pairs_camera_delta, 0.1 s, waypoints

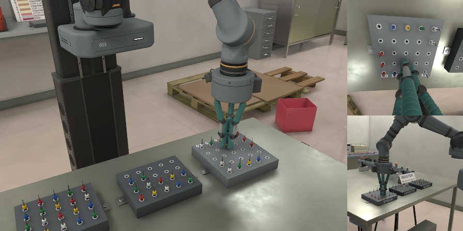R 143 73 818, 1 89 46, -29 45 -85, 6. Camera 484, -1 -89 -46

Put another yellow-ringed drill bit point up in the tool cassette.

position x=+0 y=-12 z=-6 rotation rx=+0.3 ry=+0.1 rz=-0.3 grip=-6
